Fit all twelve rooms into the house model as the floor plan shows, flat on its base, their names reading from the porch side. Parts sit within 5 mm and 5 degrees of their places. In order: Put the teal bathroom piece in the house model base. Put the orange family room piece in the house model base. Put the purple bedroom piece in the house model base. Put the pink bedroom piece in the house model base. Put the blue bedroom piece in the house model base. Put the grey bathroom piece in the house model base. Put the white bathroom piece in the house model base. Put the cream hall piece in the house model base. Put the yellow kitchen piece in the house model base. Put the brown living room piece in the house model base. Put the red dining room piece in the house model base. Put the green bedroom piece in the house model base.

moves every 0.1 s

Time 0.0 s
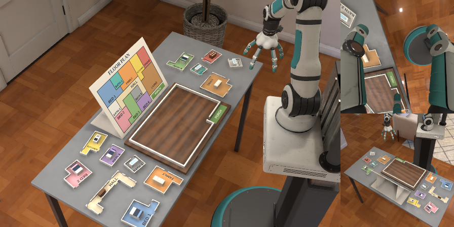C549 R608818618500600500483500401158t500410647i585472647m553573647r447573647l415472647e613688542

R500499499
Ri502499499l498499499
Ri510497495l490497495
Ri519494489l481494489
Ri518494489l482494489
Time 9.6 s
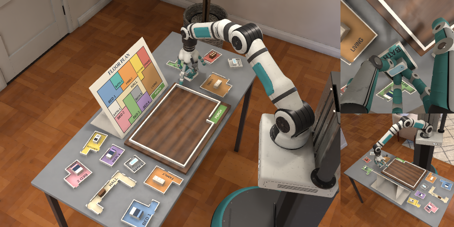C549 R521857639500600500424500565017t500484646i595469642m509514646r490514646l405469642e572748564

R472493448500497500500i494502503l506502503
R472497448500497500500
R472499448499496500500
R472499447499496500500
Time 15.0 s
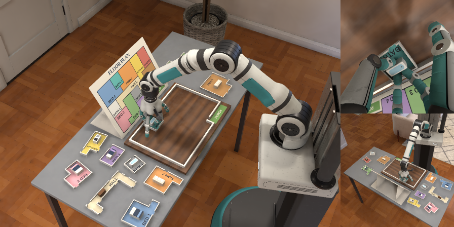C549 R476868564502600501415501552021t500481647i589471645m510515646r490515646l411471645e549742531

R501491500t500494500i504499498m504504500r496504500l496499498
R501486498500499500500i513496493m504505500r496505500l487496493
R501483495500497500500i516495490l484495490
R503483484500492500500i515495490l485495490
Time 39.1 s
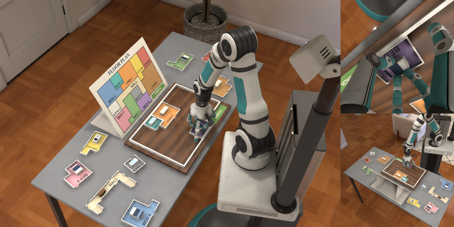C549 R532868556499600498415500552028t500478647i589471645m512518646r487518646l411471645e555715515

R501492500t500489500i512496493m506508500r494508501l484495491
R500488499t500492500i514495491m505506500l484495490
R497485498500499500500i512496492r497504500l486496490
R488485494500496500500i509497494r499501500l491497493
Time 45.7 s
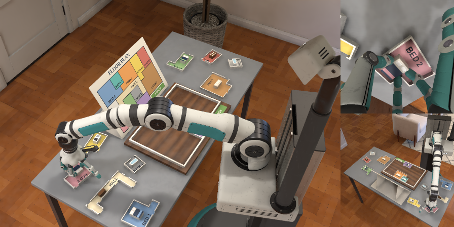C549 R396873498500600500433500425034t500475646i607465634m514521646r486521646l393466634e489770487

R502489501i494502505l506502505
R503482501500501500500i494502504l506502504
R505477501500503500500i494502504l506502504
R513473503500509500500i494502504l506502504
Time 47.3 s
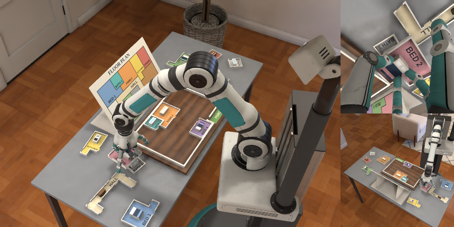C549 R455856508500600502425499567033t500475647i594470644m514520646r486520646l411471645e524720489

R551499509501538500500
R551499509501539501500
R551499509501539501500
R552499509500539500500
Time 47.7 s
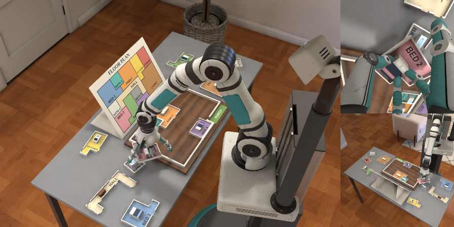C549 R474856511499600503468497595033t500475647i594470644m514520646r486520646l411471645e537713489

R551499509500538500500m498492497r502492497
R550501509501537501500
R547503509501536501500
R539507507501529501500
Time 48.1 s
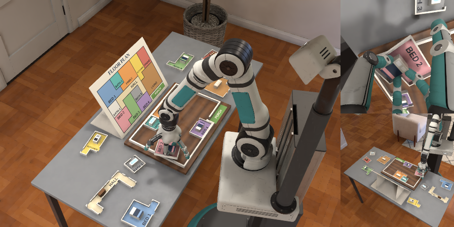C549 R499857515500600503531497595034t500475647i594470644m514520646r486520646l411471645e548709489

R529510505500521500500
R517511503500513500500
R507510502
R502505501501501499500
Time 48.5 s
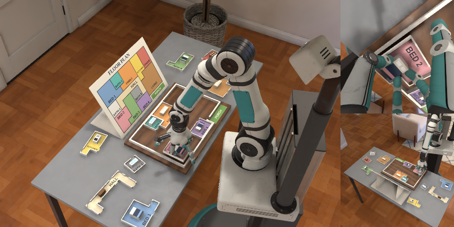C549 R507862517500600504551497586034t500475647i594470644m514520646r486520646l411471645e548709491

R501501500
R501499500500500500500
R501499500
hold
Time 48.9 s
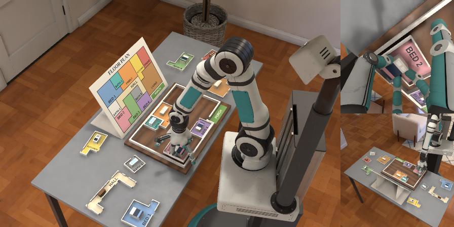C549 R507862517500600504551496586034t500475647i594470644m514520646r486520646l411471645e548709492

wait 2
R501500500
R500500500
hold
Rm499491497
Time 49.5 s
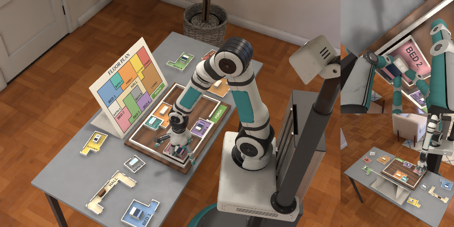C549 R507862516501600504551496586034t500475647i594470644m514520646r486520646l411471645e547709492

hold
hold
R502500500499500501500
R503502501497500501500
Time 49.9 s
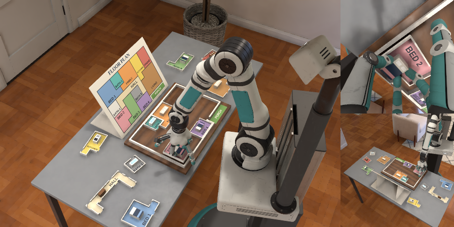C549 R507862516500600503551497586034t500475647i594470644m515520646r486520646l411471645e548709492

R502504501496501501500
R501504501
R501504501
R501504500
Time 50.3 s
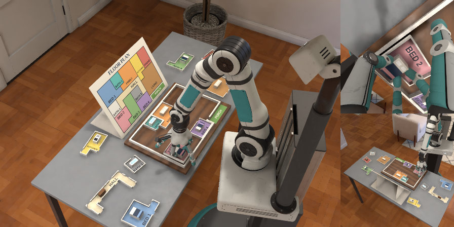C549 R507864517499600500551500586034t500475647i594470644m515520646r486520646l411471645e546710494

R500504499
R500504498
R501504498
R501505498
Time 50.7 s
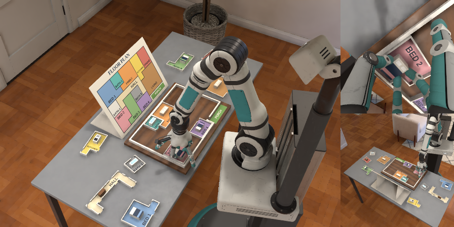C549 R507867516499600500551500586034t500475647i594470644m515520646r486520646l411471645e544711495

R501505499
R501504500m498492496r501492497
R501503500
hold
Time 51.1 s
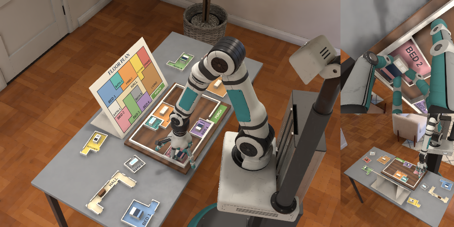C549 R507868516499600500551500586033t500475647i594470644m515520646r486520646l411471645e542712496

R501499500
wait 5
R501499500t500505498m499496499r500496499
Rt500499500m500499500r500499500
R501499500m500501500r500501500
Rm501501500r499501500
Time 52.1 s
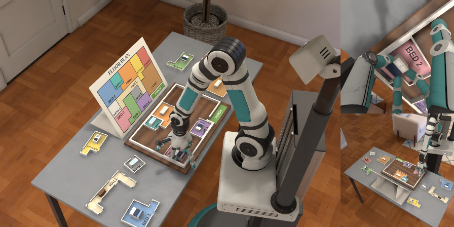C549 R507868516499600500551500586035t500473647i594470644m515521646r486521647l411471645e543712495

Rt500499500
R501498500m501501500r499501500
R501495500t500496500m503503500r497503500
R500492500
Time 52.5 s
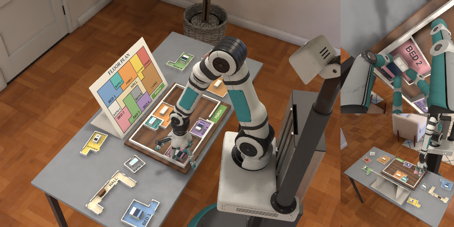C549 R507867515499600500551500586039t500472647i594470644m516522646r484522647l411471645e543711495

R500487499i505498497l493498497
R498484496i511497493l487496492
R493484487500499500500i511497493r499501500l485495490
R486487476i508497494m500501500l485495490
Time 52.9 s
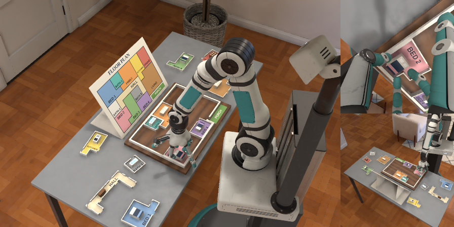C549 R505860511499600500551500586045t500469647i603467638m518525646r482525647l398467638e549709490

R479492464500499500500i505498495l488496491
R473496455500498500500i504499497
R470498449i505498496l497499497
R469499447499498500500i504499496l496498496
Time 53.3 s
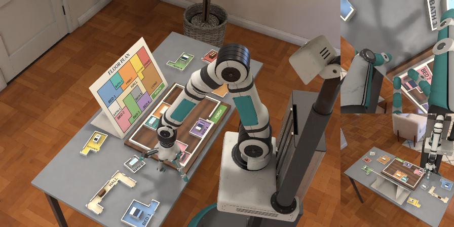C549 R493859491500600501549499587046t500469647i607465635m518525646r482525647l391465633e546709483

R469500447i504499497l496498496
R469500447499499500500i505498495
R469499447499498500500l497499497
R468499447
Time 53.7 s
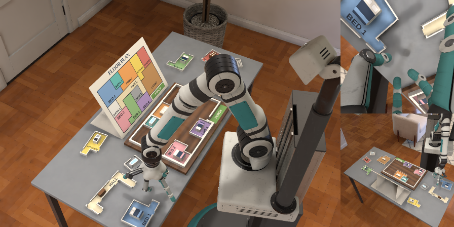C549 R481859471500600502547498588046t500469647i611464631m518525646r482525647l390464631e538712474

R469500449498498501500
R471500452i501500499
R477499461499499500500
R483499471499499500500
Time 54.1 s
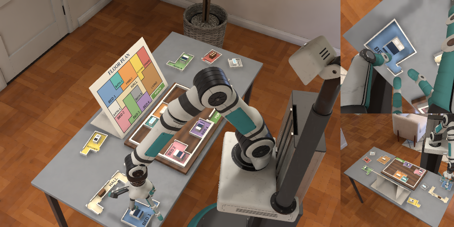C549 R468859451500600501545499589046t500469647i612463629m518525646r482525647l389464631e530717466

R490499483
R496499493
hold
hold
hold
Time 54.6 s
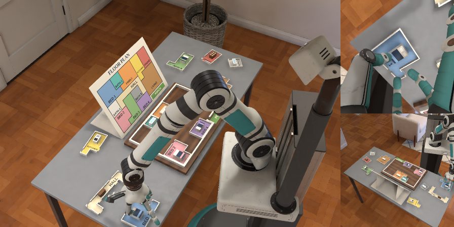C549 R465859446500600500544500590046t500469647i613463629m518525646r482525647l389464631e528718464

hold
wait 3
R502505501
R502511501
R501517501
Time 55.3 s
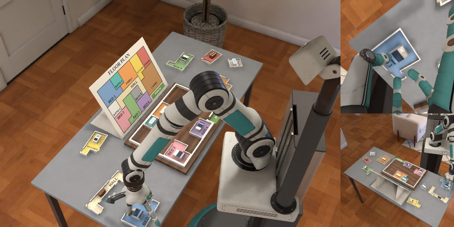C549 R465861446500600500544500590046t500469647i613463629m518525646r482525647l389464631e527719463

R501521501
R501520501
R501517501
R501514501
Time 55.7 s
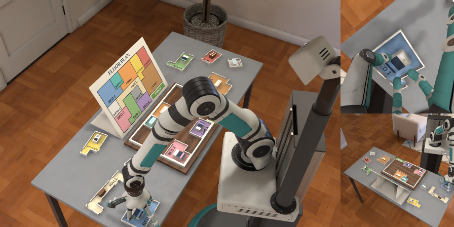C549 R465870446500600500544500590046t500469647i613463629m518525646r482525647l389464631e521723462

R501510501
R501506501
hold
R501500500
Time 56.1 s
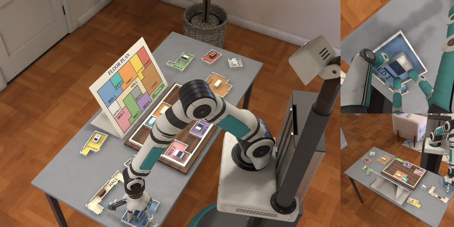C549 R465874446500600500544500590046t500469647i613463629m518525646r482525647l389464631e519725461

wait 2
R501499501
Rt500503500m499499500r501499500
Rt500506500m498496500r503496500
hold
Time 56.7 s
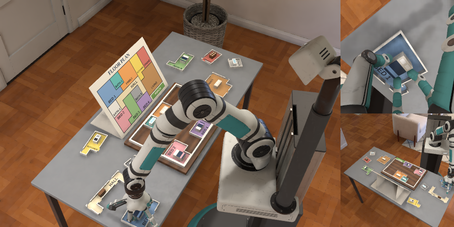C549 R465874446500600500544500590041t500473647i613463629m517524647r483523647l389464631e519725461

Rt500506500m498496500r503496500
Rt500500499m497496500r503496500l498500498
Rt500503498m499499499r501498499
Rt500506497i498501502m497496498r503496498l500500499
Rt500511496i495502504m497495497r504494497l502501502
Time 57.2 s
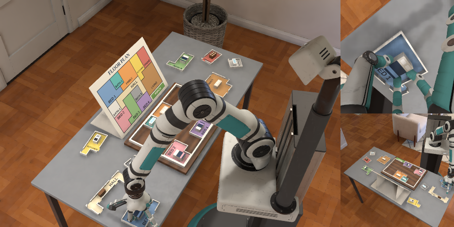C549 R465874446500600500544500590036t500475646i612464630m515521646r485521647l391465633e519725461

R501498501t500512495i494502505m496493496r504493496l505501504
R501494501i494502505l506502505
R501489501i494502505r504492496l506502505
R501482502i494502505m497493497l506502504
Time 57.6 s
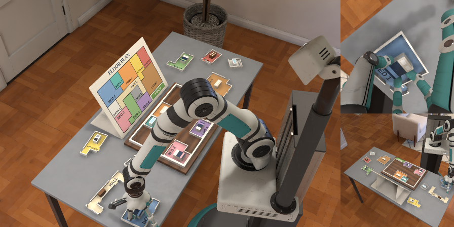C549 R465871446500600500544500590034t500476646i605466636m515521646r486521646l397467638e520724461

R501477506i494502504r503492497l504501503
R502473517i494502504
R502472529500501499500i493502504l503501502
R502476544i493502504l501500501
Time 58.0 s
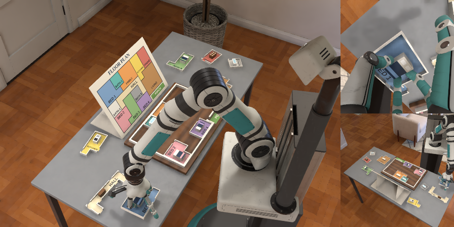C549 R466860455500600500545500589034t500476646i597468640m515521646r486521646l401468641e527718466

R503482555501501500500i493502504
R504490561501502500500i494502503l501500500
R504494563i495502503l501500500
R504497564501501499500
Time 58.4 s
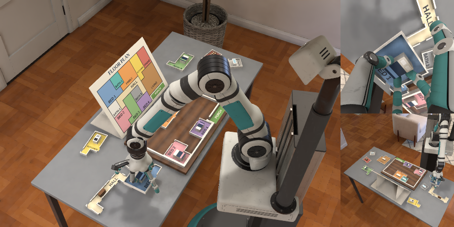C549 R467856478500600500547500588034t500476646i591470644m515521646r486521646l403468641e532715477

R504499564501501499500m498493497l503501502
R504500564501501499500l505502503
R504500564501502499500
R504499564
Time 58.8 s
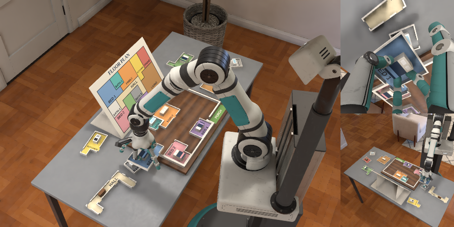C549 R469856509502600500549499587034t500476646i590471645m515521646r486521646l407470644e531716488

R504499563501501500500
R503501562501501500500
R503504559
R503509548502501499500r502491496l501501500
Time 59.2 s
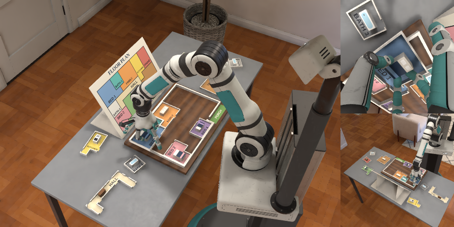C549 R470857532502600500550499587034t500476646i590471645m515521646r486521646l407470644e530719500

R502512536
R501512520501501500500l502501501
R501510509m498492498l503501501
R501505502
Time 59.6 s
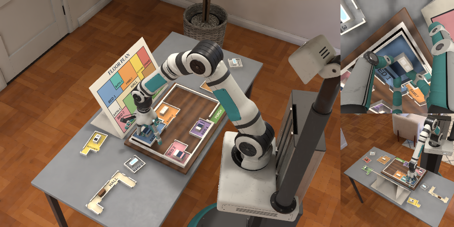C549 R470862543503600501551498586034t500476646i590471645m515521646r485521646l410471645e527724506

R501501500
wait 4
R501499499
hold
hold
hold
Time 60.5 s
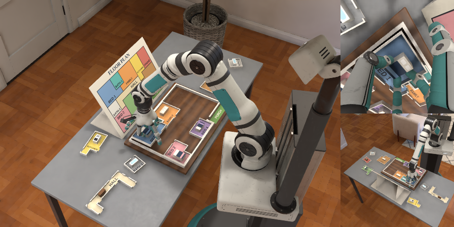C549 R470862543503600501551497586034t500476646i590471645m515521646r485521646l411472645e527724506

R500500500500500501500
R500503500499499503500
R501504500499499503500t500510496
R502504500
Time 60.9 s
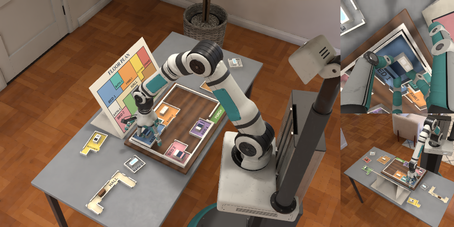C549 R470864543500600501550500586034t500476647i590471645m515521646r485521646l411472645e527724507

R501504500500500501500m499491497
R501504500
R501504500
R500504500
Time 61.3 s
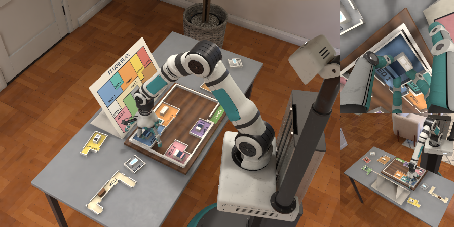C549 R470866543499600501550500586034t500475647i590471645m515520646r485520646l411472645e526725508

R499503501
R498503501
R499504500
R500505500t500511495m499493497r501492498
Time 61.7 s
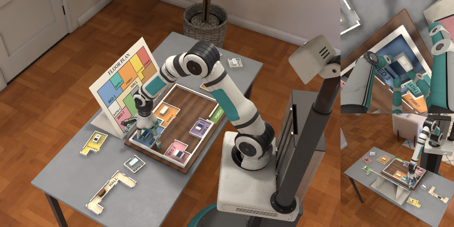C549 R469868543499600500550500586034t500475647i590471645m515520646r485520646l411472645e524726508

R500504500
R501499500
hold
hold
R501499500
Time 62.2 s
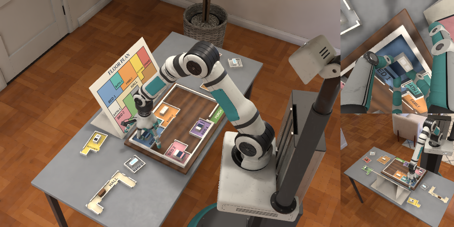C549 R469869543499600500550500586034t500475647i590471645m515521646r485520647l411472645e524727508

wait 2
Rt500509496m499493497r502493497
R501498500t500504499m500497499r501497499
Rt500499500m500501500r499500500
Rr499501500
Rm501501500
R500498500t500500499r499501500
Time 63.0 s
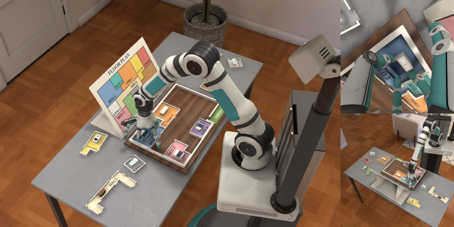C549 R469868543499600500550500586037t500473647i590471645m515522646r484522647l411472645e524726508

R500495500t500498500m502502500r498502500
R501492500t500495500m503503500r497503500
R501487499500499500500t500496500
R500483497500497500500i511496494r499502500l489496494
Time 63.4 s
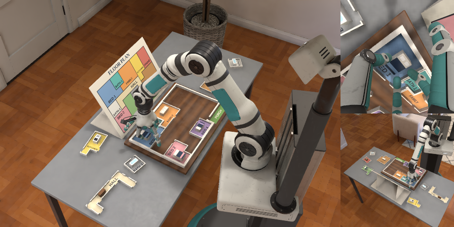C549 R469864543499600501549500587045t500469647i590471645m518525646r482524647l411472645e526725507

R498483492500491500500i513496492l484494491
R496486485500484500500i516495490l486495492
R493490478500476499500i512496491l487496491
R491495472500470499500i510496492l490497492
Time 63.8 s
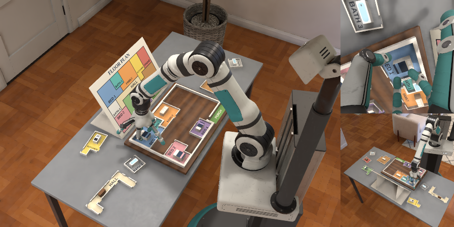C549 R467859535500600501523499597046t500469647i606466635m518525646r482525647l394466635e528722503

R490498469500466500500i507497494
R490499468500465500500l495498496
R490499468500465500500i503499498
R490499469499465500500
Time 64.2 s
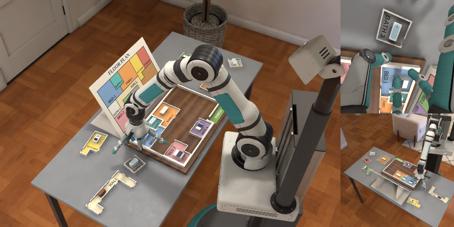C549 R462859523500600501477499597046t500469647i613463629m518525646r482525647l388463630e526721497

R490499470499466500500l499500499
R491499471500468500500
R493499476500474500500i502500498
R495499483499480500500
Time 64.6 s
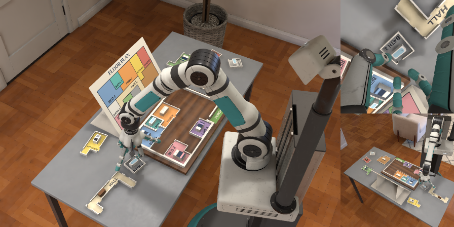C549 R458859511500600501435499576046t500469647i611464631m518525646r482525647l389464631e524721491

R497500490499488500500
R499500496500495500500
Ri503499497
hold
hold
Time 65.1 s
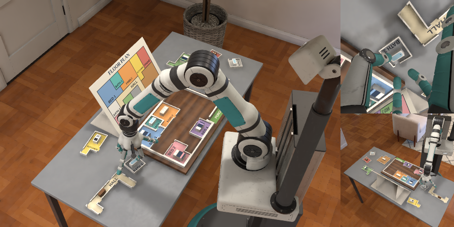C549 R457859508500600500427500568046t500469647i612464630m518525646r482525647l389464631e524721490

Ri502499498
hold
R501499501
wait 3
R501504501t500504500i499500500m498497500r502497500
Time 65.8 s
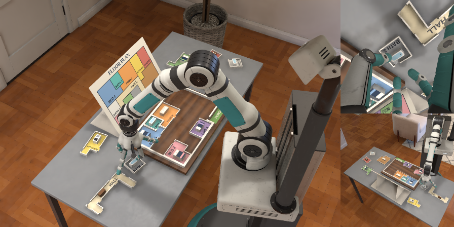C549 R457859508500600500427500568046t500469647i613463629m518525646r482525647l389464631e524721490

R501509501t500505500m497496500r503495500
R501511501t500506500
R501512500500501500500t500505500m497496500r503495500
R502512500t500502500m499498500r501499500
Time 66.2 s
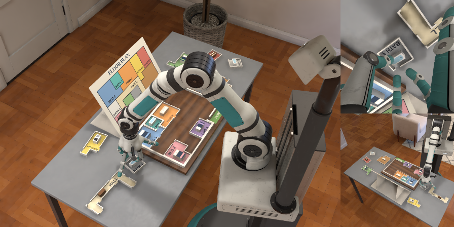C549 R457864508500600500427500569034t500476647i609464633m515521647r485520647l389464631e521723491

R501511501t500504498i503499497m498497499r503497498l499500499
R501513501t500501500i504499496m499499500r501499500
R501515500t500501500r501499500
R501513500t500504499i503499497m498497499r502497499l499499499
